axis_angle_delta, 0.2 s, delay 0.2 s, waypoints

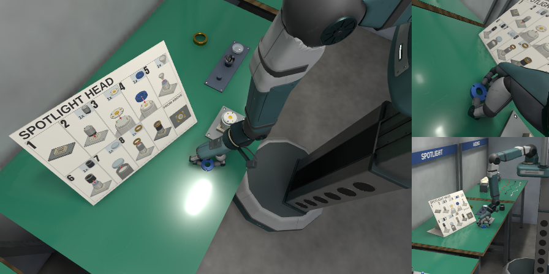R 389 303 3, -8 18 -98, 90 43 1, 23, tips 17 20 106, 17 72 108, 6 44 68. Camera 345 534 757, 11 -39 -92, -89 -45 8

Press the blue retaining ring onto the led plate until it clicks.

position: 0.0 0.1 -0.1; rotation: -0.58 -0.22 0.79 4.9; gripper: 2.1; thumb: -0.1 0.0 -0.1; index: 0.0 -0.2 0.0; middle: 0.0 0.0 0.0
